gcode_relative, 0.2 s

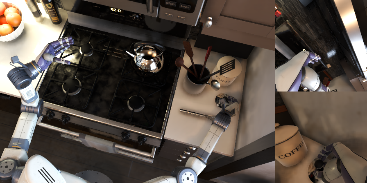R 737 -655 34, 65 30 -70, 41 -91 0, 35, tips 15 21 125, 24 71 126, 7 71 125, -10 40 66, -21 39 59. L 580 97 459, 32 -94 8, -95 -31 9, 96, tips 15 12 123, 21 -106 124, 4 -106 125, -13 -107 122, -28 -104 102. Base. Camera 107 -323 1414, 37 10 -93, 27 -96 1

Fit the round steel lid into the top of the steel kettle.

T1 G91 G1 X0.0 Y0.0 Z0.0 A0.0 B0.0 C0.0 S27.1
T1 M100 (thumb) 0.1 3.2 0.0
T1 M100 (index) 0.0 -3.3 0.0
T1 M100 (middle) 0.0 -3.3 0.0
